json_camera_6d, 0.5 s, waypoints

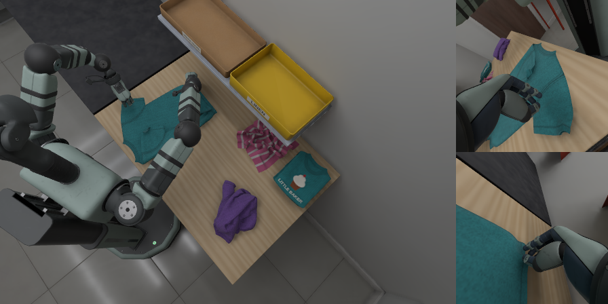R -182 -323 1268, -6 24 97, -16 -96 22, 5, tips 11 31 103, 19 49 107, 4 48 105, -10 47 102. L -465 -223 1182, -8 29 95, -64 -75 18, 3, tips 9 -32 100, 22 -48 107, 3 -47 105, -10 -47 102. Base. Camera 1963, 6 -32 -95
{"right": {"position": [-0.182, -0.323, 1.268], "rotation": [-0.986, 0.139, -0.091, -0.157, -0.962, 0.225], "gripper": 0.005, "thumb": [0.011, 0.031, 0.103], "index": [0.019, 0.049, 0.107], "middle": [0.004, 0.048, 0.105], "ring": [-0.010, 0.047, 0.102]}, "left": {"position": [-0.465, -0.223, 1.182], "rotation": [-0.767, 0.593, -0.245, -0.637, -0.750, 0.179], "gripper": 0.003, "thumb": [0.009, -0.032, 0.100], "index": [0.022, -0.048, 0.107], "middle": [0.003, -0.047, 0.105], "ring": [-0.010, -0.047, 0.102]}, "base": [0.000, 0.000, 0.000]}

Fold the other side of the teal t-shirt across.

{"right": {"position": [-0.187, -0.329, 1.271], "rotation": [-0.995, 0.075, -0.059, -0.088, -0.961, 0.261], "gripper": 0.015, "thumb": [0.013, 0.026, 0.104], "index": [0.018, 0.054, 0.105], "middle": [0.004, 0.054, 0.105], "ring": [-0.010, 0.054, 0.102]}, "left": {"position": [-0.474, -0.235, 1.201], "rotation": [-0.763, 0.595, -0.251, -0.644, -0.733, 0.219], "gripper": 0.018, "thumb": [0.011, -0.023, 0.103], "index": [0.019, -0.056, 0.107], "middle": [0.003, -0.054, 0.105], "ring": [-0.010, -0.055, 0.102]}, "base": [0.000, 0.000, 0.000]}
